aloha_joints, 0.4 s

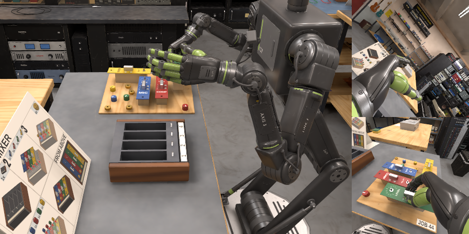R joints -16 41 27 133 64 -76 32, 362 -291 110, 6 51 -86, 99 -11 0, 9, tips 15 35 124, 24 59 125, 6 59 125, -10 40 61, -21 40 55. L joints 21 28 19 138 43 -61 91, 469 255 419, 63 -77 9, -76 -64 -13, 96, tips 15 12 123, 21 -106 124, 4 -106 125, -13 -107 122, -28 -104 102. Torso joints 459. Base. Camera 573 1098 782, -12 -82 -55, -99 14 2
[0.364, 0.481, 0.334, 2.403, 0.749, -1.059, 1.594, 1.00, 0.015, 0.012, 0.123, 0.021, -0.106, 0.124, 0.004, -0.106, 0.125, -0.013, -0.107, 0.122, -0.028, -0.104, 0.102, -0.281, 0.714, 0.473, 2.323, 1.125, -1.329, 0.554, 0.09, 0.015, 0.035, 0.124, 0.024, 0.059, 0.125, 0.006, 0.059, 0.125, -0.010, 0.040, 0.061, -0.021, 0.040, 0.055, 0.459, 0.000, 0.000, 0.000]

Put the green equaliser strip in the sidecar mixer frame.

[0.365, 0.481, 0.334, 2.402, 0.750, -1.059, 1.595, 1.00, 0.015, 0.012, 0.123, 0.021, -0.106, 0.124, 0.004, -0.106, 0.125, -0.013, -0.107, 0.122, -0.028, -0.104, 0.102, 0.090, 0.898, 0.221, 2.400, 0.974, -1.541, 1.057, 0.00, 0.017, 0.054, 0.117, 0.023, 0.050, 0.122, 0.005, 0.050, 0.121, -0.010, 0.041, 0.057, -0.021, 0.041, 0.052, 0.459, 0.000, 0.000, 0.000]
